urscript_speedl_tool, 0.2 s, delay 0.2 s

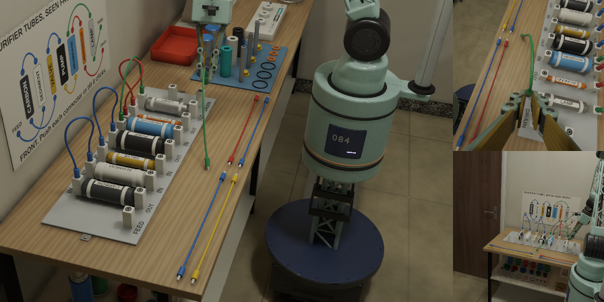R -19 906 1661, -5 93 -37, -99 1 16, 13. Base. Camera 1075, 3 59 81, 100 -5 0

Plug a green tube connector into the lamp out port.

speedl(in_tool([-0.029, 0.049, 0.078, 0.02, 0.10, -0.01]), a=5)
rq_move(255)
set_base([0.000, 0.000, 0.00])
